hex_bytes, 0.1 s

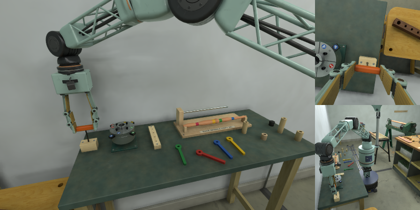R -340 342 583, -1 100 -3, -98 -2 -21, 73. Base. Camera 1325, -2 40 92, 100 4 0

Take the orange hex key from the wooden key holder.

80280178C800800800A39800800800
